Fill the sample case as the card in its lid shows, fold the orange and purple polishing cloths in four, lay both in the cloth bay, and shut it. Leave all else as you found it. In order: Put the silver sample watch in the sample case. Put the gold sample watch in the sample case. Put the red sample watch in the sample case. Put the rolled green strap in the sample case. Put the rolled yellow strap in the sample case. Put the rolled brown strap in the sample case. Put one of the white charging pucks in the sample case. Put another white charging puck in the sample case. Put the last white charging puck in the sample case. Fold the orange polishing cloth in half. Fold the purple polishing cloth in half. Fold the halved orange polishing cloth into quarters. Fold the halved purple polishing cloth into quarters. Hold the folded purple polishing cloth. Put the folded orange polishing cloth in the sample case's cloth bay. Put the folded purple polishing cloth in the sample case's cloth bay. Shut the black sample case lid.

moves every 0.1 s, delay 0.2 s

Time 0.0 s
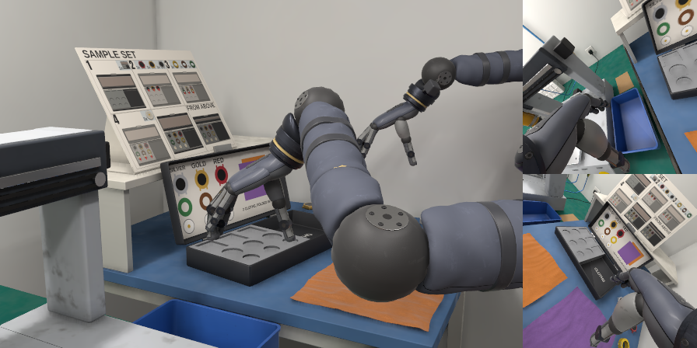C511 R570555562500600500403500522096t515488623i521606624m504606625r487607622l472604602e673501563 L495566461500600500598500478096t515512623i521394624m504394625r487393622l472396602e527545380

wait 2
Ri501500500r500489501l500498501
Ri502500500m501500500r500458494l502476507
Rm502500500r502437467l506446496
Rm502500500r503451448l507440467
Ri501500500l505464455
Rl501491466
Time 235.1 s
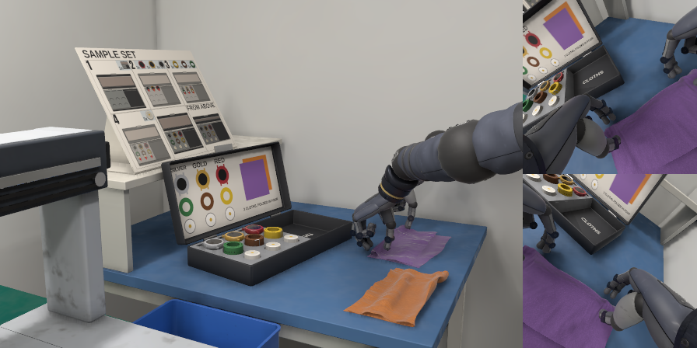C511 R586601588505598482410512542028t515525625i524568626m506568625r490540566l479539559e665532539 L563601549518598505582488443029t515475624i523431625m506431625r490460566l479461560e576532453

L500499500
R500499500
hold
hold
R501499499 L500499500
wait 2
R500500500
hold
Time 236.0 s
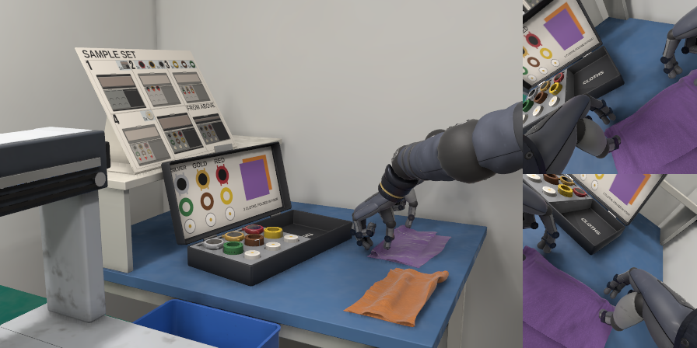C511 R586600588505598482410512542028t515525625i524569626m506568625r490540566l479539559e666532540 L564600549518598505582488443029t515475624i523431625m506431625r490460566l479461560e576532453

R499498500 L500499499
R500493499500499501500 L500493499500500501500
R501487499501499502500 L501487499501500502500
R504484499502500503500 L504484498502500503500
R508485497503499504500 L507485495502501505500t500501500i500499500
R515490494504498504500 L513489491501502506500t500496500i500501500m500502500r500500499l500500499
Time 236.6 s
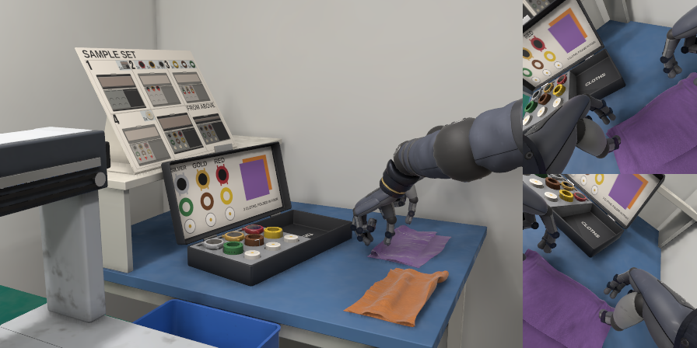C511 R586596588503599484409509541028t515525625i524569626m506568625r490540566l479539559e671531542 L564596548515599506582491443029t515475624i523431625m506431625r490460566l479461560e573531451

R520495491504498504500t500501500i500499500m500499500 L519495487501502506500t500499500m500501500r500501500l500501500
R523502490505498503500 L521501486500502505500t500496500m500502500r500500499
R522507490505497503500 L519507486499503505500t500501500m501500500r500500501e495503494
R516511491503498502500e524503502 L515511490499502504500
R511513494501499501500 L510514493m500499500l500499500
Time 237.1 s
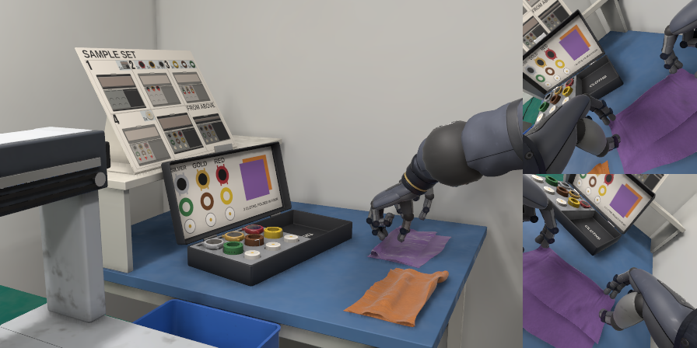C511 R596594584497600493407500538026t515526625i524568626m506568625r490540566l479539559e691534546 L573594542505600507580501440025t515472624i523432625m506433625r490460566l479462560e568532446

R506515497 L507515496
R503516498 L504515498500501500500r500500499
R500509499 L502510499
R500503500
L500500500
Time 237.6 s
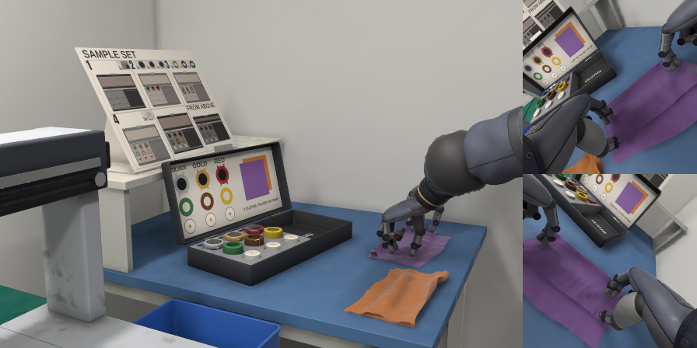C511 R599601582496600494407499537026t515526625i524568626m506567625r490540566l479539559e694536545 L576601540503600507579502439027t515474624i523432625m506432625r490460566l478461560e570536446

hold
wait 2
R498502501 L497502501
R496504502 L495504502
R496505502 L496505501
R498504500 L499504501
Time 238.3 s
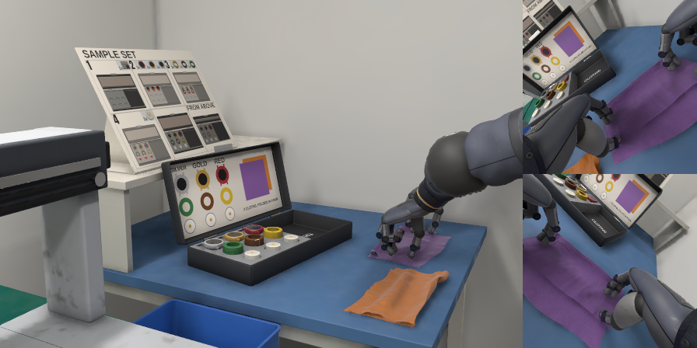C511 R598602582496600494407499537026t515526625i524568626m506567625r490540566l479539559e693536545 L575602540503600507579502439027t515474624i523432625m506432625r490460566l478461560e570536446

R500502500
hold
R502500499 L502500499t500497500m500501500
R504500497 L503500498t501492499i500503500m500504499r500500498l501500498
R506500496 L503500497t501487497i499506499m500506498r500500497
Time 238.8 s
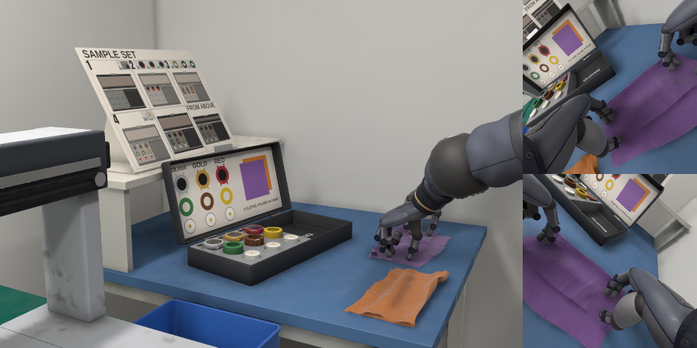C511 R598603582496600494407499537026t515526625i524568626m506567625r490540566l479539559e692537545 L575603541503600507579502439026t515473624i523432625m506433625r490460566l478461560e571536446

R506500496 L504500497t501491498r500500497l501500497
R507500495 L505500497t499508501i501497500m500496501r500500502l500500501
R507500495 L505500497i501495501r500500502
R507500495 L505500497t499509502
R507500495 L505500497r500500501
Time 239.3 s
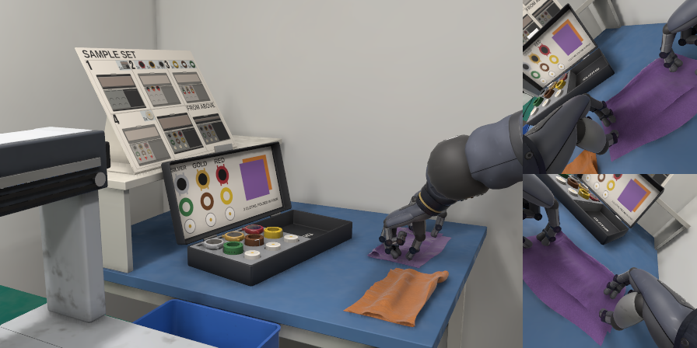C511 R601603580496600494407498537026t515527625i524568626m506567625r490540566l479539559e697537545 L577603539503600507579502439022t515471623i524434625m506434625r490460565l479461559e570537445

R508500495 L505500496
R507500496 L504500496
R506500497 L504500497t500501500
R504500497 L503500498
Rt499499500
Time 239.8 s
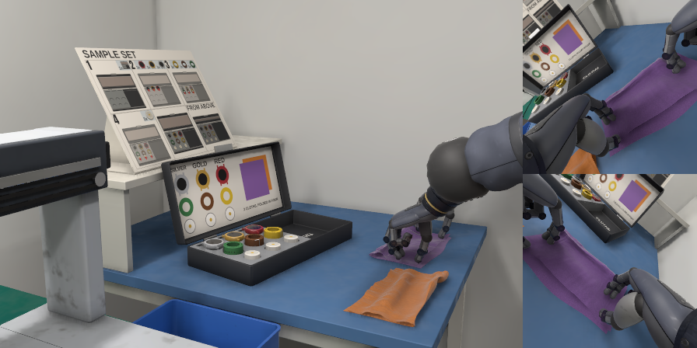C511 R605603578496600494407498537026t515527625i524568626m506567625r490540566l479539559e702537545 L579603538503600507579502439026t515473624i524433625m506432625r490460566l479461559e570538445

R501500499
hold
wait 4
R500493500 L500489500
R500486500 L500479500t500502500e493488501
R500482500 L500477499500503500500t500501500
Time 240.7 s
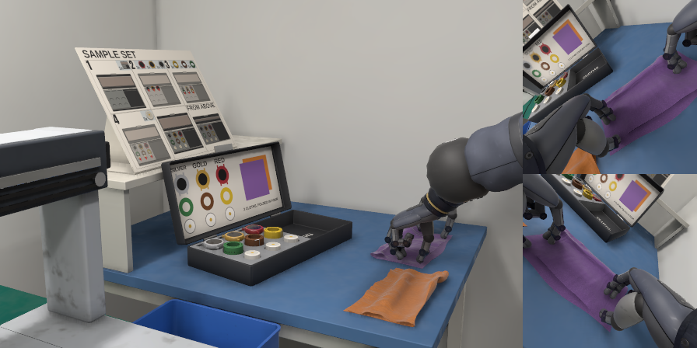C511 R606603577496600494407499537026t515526624i524568626m506567625r490540566l479539559e703536545 L580603537503600507579502439026t515474624i524433625m506432625r490460566l479461559e569537444

R500483499501500500500 L500482497500507501500t500501500i500499500m500499500
R501485498503501502500 L500486494500511501500
R502487496504502505500t500499500m500501500 L499489490500514500500t500501500i500498500m500498500
R505488492505503507500 L499490485501517500500
R507488488506503508500i500501500 L498490481501518501500t500502500i500498500m500498500
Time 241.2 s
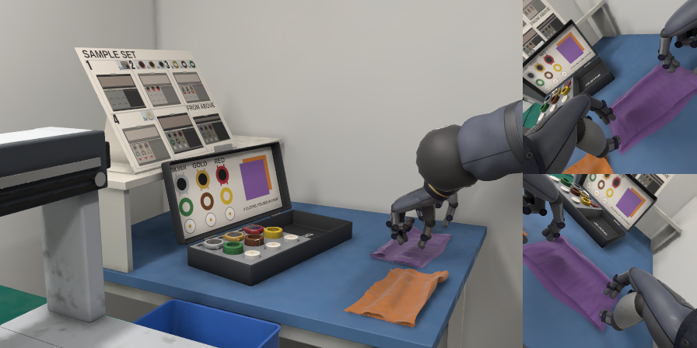C511 R606595577494600497408496538026t515526625i524568626m506567625r490540566l479539559e707533546 L580593536503600506571503430029t515475624i524432625m506431625r490460566l479461559e562532440

R509489484506503508500 L498492476501518501500e477491473
R511489481506503509500m500501500 L498494472500518501500t500502500i500498500m500498500e477489470
R513490478507504509500 L497495471500519501500e478489468
R515492477507504509500t501499500i500501500 L497496472500520500500t500502500i500498500m500498500e480489468
R516494477507504509500e528506487 L497498473500520500500i500498500e483489470
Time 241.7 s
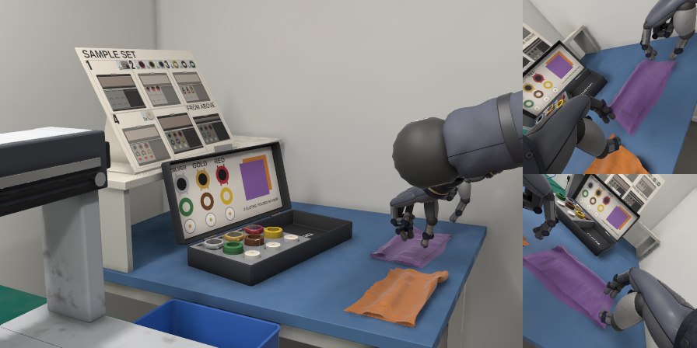C511 R610589570479597509412477542028t514525625i524568626m506569625r490540566l479539559e721535543 L579589524503600507545505411034t515477624i524429625m506429625r490460566l479461559e550527425

R516495478507504509500m500501500 L497499475500519501500t500503500i500498500m500498500e486488473
R516497481507503509500t500499500 L497500477500519501500
R517499484507504509500 L497501478499520501500t501502500i500498500m500498500
R516500485506504508500 L496502478499520501500
R516501486506504508500 L497503478499519501500t500502500i500498500m500498500
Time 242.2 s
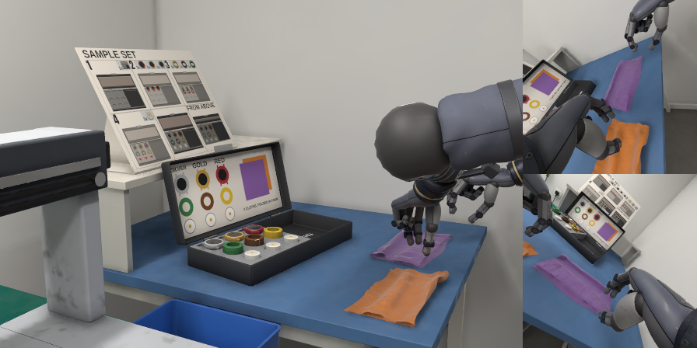C511 R618586559465591523420458543031t515524625i524569626m506570625r490540566l479539559e735539534 L577588510503600506510505401039t514480624i524426625m506426625r490460566l479461559e543521412

R516502488507504508500 L496503479499518501500
R516502489507504508500 L496503479499517501500t500502500i500498500m500498500
R516502490506504507500 L496504480499517501500e496484492
R516502490506504507500 L497505482499516501500t500502500e497486494
R516502491506503507500 L497505483500515501500i500499500e498491494
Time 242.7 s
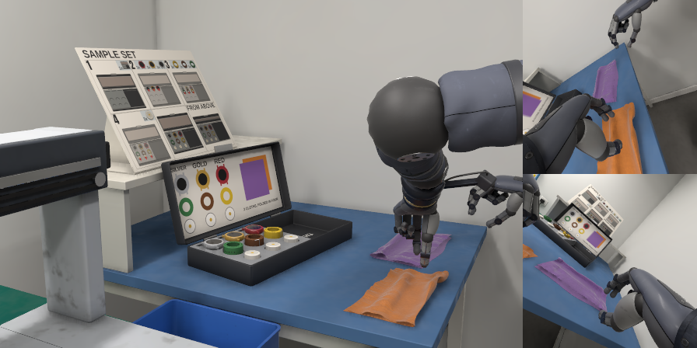C511 R626586553454581536431442543031t515524625i524569626m506570625r490540566l479539559e745547521 L575590499503600503476504403045t515483624i524423625m506423625r490460566l479461559e539513404

R515503492505503506500 L497506484500514501500i500499500m500499500
R513503494504503505500 L497506485499512501500
R511503495504503504500 L498506487499510501500
R507502497 L500503493500507500500
R502501499501500501500e502501497 L500501498
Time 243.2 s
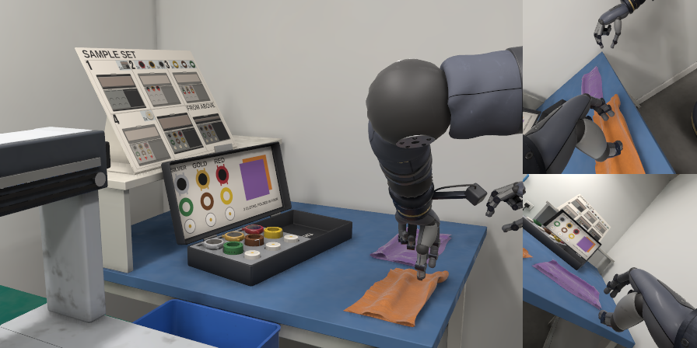C511 R633587549448572546440431541031t515524625i524569626m506570625r490540566l479539559e752553507 L573593490501600502453502412047t515484624i524422625m506422625r490460566l479461559e539511400

Re500499501
hold
L500500500
hold
hold
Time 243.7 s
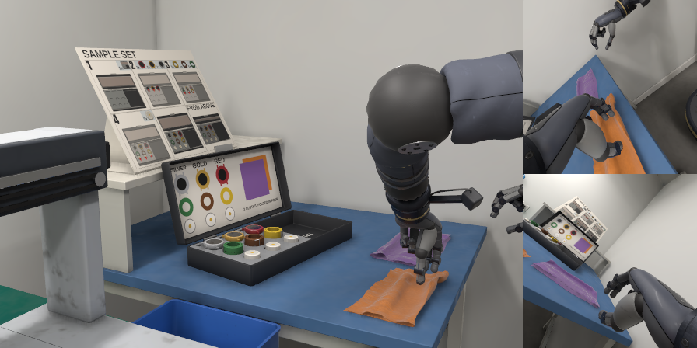C511 R634587548447571547442429540031t515524625i524569626m506570625r490540566l479539559e752553506 L573593489501600502449502414047t515484624i524422625m506422625r490460566l479461559e539512400

L498504501
L497509502
L498513502
L499513501
L500513500
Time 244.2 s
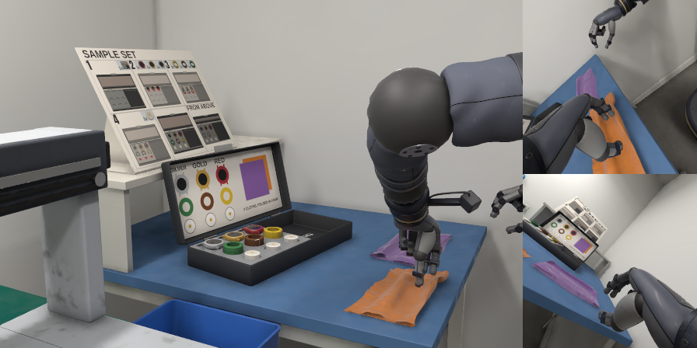C511 R634587548447571547442429540031t515524625i524569626m506570625r490540566l479539559e752553506 L572596489501600502449502414047t515484624i524422625m506422625r490460566l479461559e539514400

L500511500
L500509500
L500508500
L500505500
L500503500
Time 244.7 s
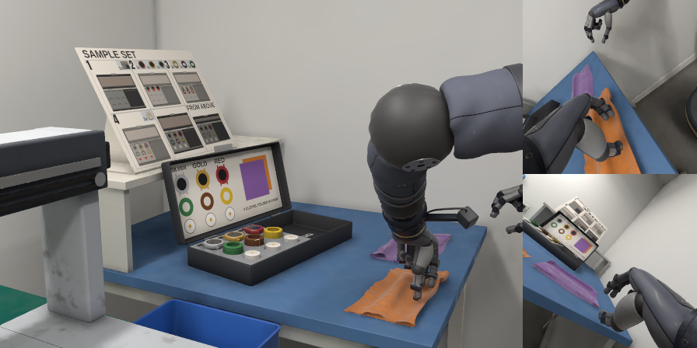C511 R634587548447571547442429540031t515524625i524569626m506570625r490540566l479539559e752553506 L572602490502600502449502414047t515484624i524422625m506422625r490460566l479461559e540518401

hold
hold
Lt500496500i500504500m500504500
Lt500495500i500505500m500505500
Lt500495500i500505500m500505500
